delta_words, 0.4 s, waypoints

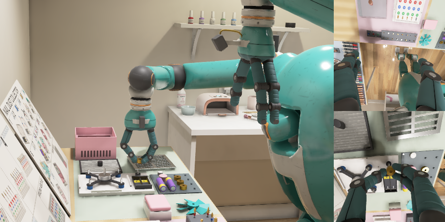R -63 415 1279, 0 100 1, 98 0 19, 10, tips 0 -13 144, 12 14 146, -12 13 145. L 161 163 834, 0 100 0, -25 0 97, 126, tips 0 75 145, 12 -74 147, -12 -74 147. Base. Camera 481, 1 21 98, 100 -4 0

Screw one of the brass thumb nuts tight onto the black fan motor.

R left 59 down 7 near 16 tipleft 1 close 10t500511495i500489496m500491497 L right 0 tipaway 0 B500500500
